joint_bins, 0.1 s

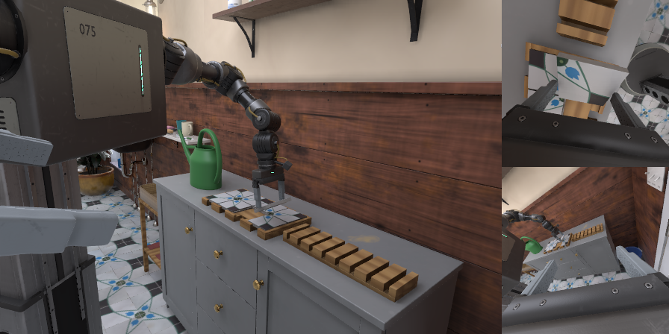R joints -28 62 52 132 -62 38 -97, 344 -348 435, 35 87 -34, 86 -44 -26, 110. L joints 56 85 -95 110 -46 -15 -109, 321 539 111, 12 -4 -99, -59 -80 -4, 99. Torso joints 925. Base. Camera 536 -524 505, -26 94 -24, 96 27 2

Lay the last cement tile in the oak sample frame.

128 128 128 128 128 128 128 255 126 127 127 127 116 122 131 207 128 128 128 128
